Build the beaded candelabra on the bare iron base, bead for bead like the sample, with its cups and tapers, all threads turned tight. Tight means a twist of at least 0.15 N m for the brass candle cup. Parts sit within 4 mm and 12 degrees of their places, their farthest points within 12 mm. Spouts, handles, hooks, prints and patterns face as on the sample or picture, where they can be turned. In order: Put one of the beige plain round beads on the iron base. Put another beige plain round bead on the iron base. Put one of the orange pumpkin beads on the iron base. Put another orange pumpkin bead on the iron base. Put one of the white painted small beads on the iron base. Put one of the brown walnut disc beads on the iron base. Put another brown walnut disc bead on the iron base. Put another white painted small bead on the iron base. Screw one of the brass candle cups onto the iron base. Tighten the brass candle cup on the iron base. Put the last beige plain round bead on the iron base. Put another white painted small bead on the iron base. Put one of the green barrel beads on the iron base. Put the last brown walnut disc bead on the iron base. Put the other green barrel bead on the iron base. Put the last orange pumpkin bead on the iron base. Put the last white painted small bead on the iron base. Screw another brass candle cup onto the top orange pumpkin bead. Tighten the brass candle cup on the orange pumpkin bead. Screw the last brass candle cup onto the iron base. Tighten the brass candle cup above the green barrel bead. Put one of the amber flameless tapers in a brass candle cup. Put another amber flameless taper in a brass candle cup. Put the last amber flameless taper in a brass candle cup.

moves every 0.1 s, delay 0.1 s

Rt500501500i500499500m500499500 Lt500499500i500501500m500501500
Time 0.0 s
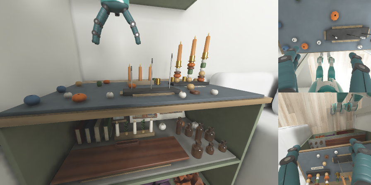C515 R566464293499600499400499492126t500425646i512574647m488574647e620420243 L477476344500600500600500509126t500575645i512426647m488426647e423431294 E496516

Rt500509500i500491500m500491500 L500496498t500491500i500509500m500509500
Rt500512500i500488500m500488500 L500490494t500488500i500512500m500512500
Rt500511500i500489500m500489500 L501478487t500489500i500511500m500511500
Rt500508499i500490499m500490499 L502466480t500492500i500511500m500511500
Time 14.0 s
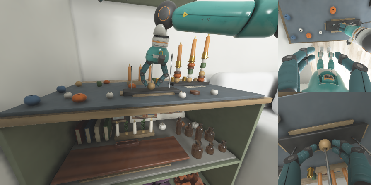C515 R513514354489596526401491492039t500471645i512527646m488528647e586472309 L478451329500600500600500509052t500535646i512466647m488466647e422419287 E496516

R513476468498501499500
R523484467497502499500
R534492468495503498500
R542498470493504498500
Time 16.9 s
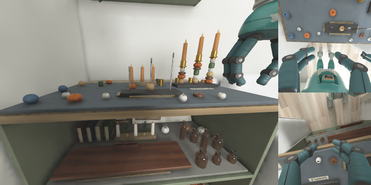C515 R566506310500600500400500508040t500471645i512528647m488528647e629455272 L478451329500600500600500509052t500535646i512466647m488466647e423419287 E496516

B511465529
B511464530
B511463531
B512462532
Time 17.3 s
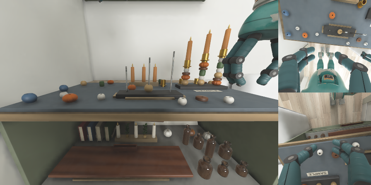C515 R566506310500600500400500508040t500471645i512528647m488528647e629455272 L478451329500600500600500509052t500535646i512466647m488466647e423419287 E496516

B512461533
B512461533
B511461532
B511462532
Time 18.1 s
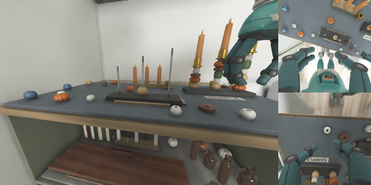C515 R566506310500600500400500508040t500471645i512528647m488528647e629455272 L478451329500600500600500509052t500535646i512466647m488466647e423419287 E496516

B509469526
B508471524
B508473522
B507476520
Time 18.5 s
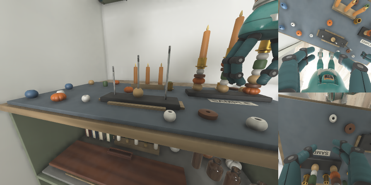C515 R566506310500600500400500508040t500471645i512528647m488528647e629455271 L478451329500600500600500509052t500535646i512466647m488466647e423419287 E496516

B506479518
B505482515
B504486512
B503489509
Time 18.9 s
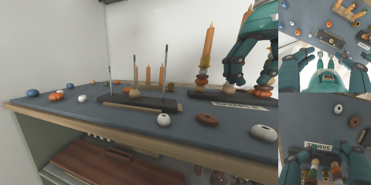C515 R566506310500600500400500508040t500471645i512528647m488528647e629455270 L478451329500600500600500509052t500535646i512466647m488466647e422419287 E496516

B502492506
B501496503
hold
hold
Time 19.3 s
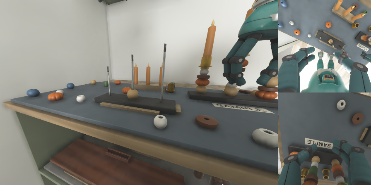C515 R566506310500600500400500508040t500471645i512528647m488528647e628455270 L478451329500600500600500509052t500535646i512466647m488466647e422419287 E496516

R505500496500495500500t500498501i500501500m500502500 L495504500
R514501492501490500500 L491510500
R525501485502481501500 L482519500
R535501480503473501500 L474527500
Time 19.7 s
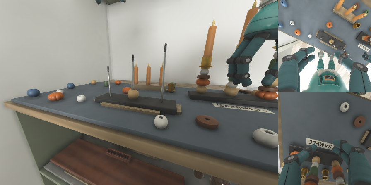C515 R570507307499600501400500498042t500470646i512529647m488529647e631449260 L475454329500600500600500509052t500535646i512466647m488466647e417421287 E496516

R540501477503468502500 L469531500
R542502477503466502500e492458432 L468533500
R544502481503465503500e493478443 L467534501
R544502487502464503500e496493456 L467535501
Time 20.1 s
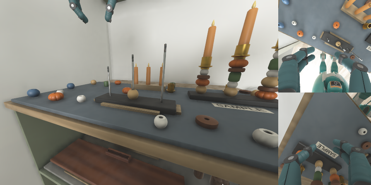C515 R588507299495600505412498453043t500469646i512529647m488530647e630432232 L462468329500600500600500509052t500535646i512466647m488466647e403428284 E496516

R545502496502464503500e498500475 L466536501
R545503506501463504500e502505493 L465537501
R539503519501463504500e507511514 L465536501
R530504531500463503500e510517532 L465537501
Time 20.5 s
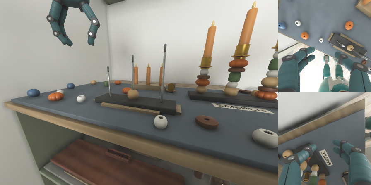C515 R607508298486599503448495415043t500469646i512529647m488530647e631434227 L447483329500600500600500509052t500535646i512466647m488466647e390436279 E496516

R521503541500463503500 L465537501
R513502547500463503500 L465537501
R507501550499463503500 L467535501
R503502552498462503500 L469532501
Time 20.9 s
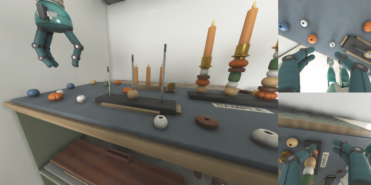C515 R614509316481598493500493400043t500469646i512529647m488530647e633444250 L432499329500600500600500509052t500535646i512466647m488466647e381443273 E496516

R500503551498464503500 L476525501
R498502549498467502500e479525562 L485516500
R498500538499474501500e478514549 L493508499
R498500526499483501500 L497502500e500498499
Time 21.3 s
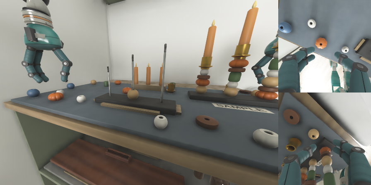C515 R614510336482596480549491414043t500469646i512529647m488530647e625455276 L423509329500600500600500509052t500535646i512466647m488466647e377447270 E496516

R499500513500491500500 Le501497500
hold
hold
R501507499
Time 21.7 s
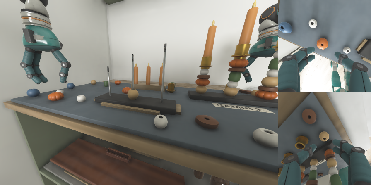C515 R613510341484596477559491420043t500469646i512529647m488530647e622456280 L423509329500600500600500509052t500535646i512466647m488466647e377446270 E496516

R501516498
R500525497
R500528498
R500523499
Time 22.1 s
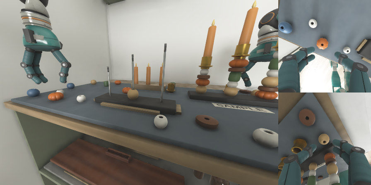C515 R614518340485596478559491420043t500469646i512529647m488530647e623458279 L423509329500600500600500509052t500535646i512466647m488466647e377446270 E496516

R500516500
R500508500
hold
hold
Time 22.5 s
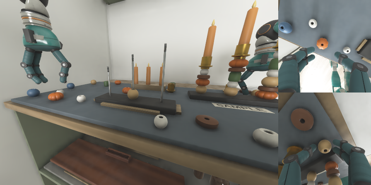C515 R614524340485596478559491420043t500469646i512529647m488530647e623460279 L423509329500600500600500509052t500535646i512466647m488466647e377446270 E496516

Rt500505500i500495500m500495500
Rt500506500i500494500m500494500
Rt500506500i500494500
Rt500502499i500498499m500498499
Rt500507498i500495499m500495499
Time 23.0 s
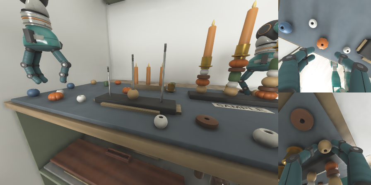C515 R614523340485596478559491420032t500475646i512524647m488524647e623460279 L423509329500600500600500509052t500535646i512466647m488466647e377446270 E496516

Rt500513496i500490497m500490497
Rt500513496i500489497
hold
Rt500510497
